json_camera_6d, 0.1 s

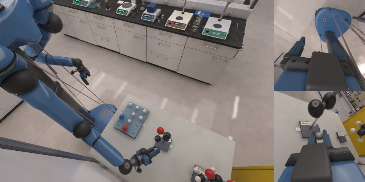R 124 381 809, 84 -18 51, 53 7 -85, 25. L -473 -112 1219, 7 53 84, 5 84 -54, 94. Base. Camera 1002, -6 -53 -84
{"right": {"position": [0.124, 0.381, 0.809], "rotation": [-0.113, -0.982, -0.153, 0.529, 0.071, -0.846], "gripper": 0.025}, "left": {"position": [-0.473, -0.112, 1.219], "rotation": [0.996, -0.080, -0.027, 0.053, 0.842, -0.536], "gripper": 0.094}, "base": [0.000, 0.000, 0.000]}

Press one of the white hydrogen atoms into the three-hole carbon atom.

{"right": {"position": [0.128, 0.372, 0.806], "rotation": [-0.115, -0.978, -0.175, 0.523, 0.090, -0.848], "gripper": 0.000}, "left": {"position": [-0.474, -0.112, 1.219], "rotation": [0.996, -0.081, -0.027, 0.053, 0.842, -0.537], "gripper": 0.094}, "base": [0.000, 0.000, 0.000]}
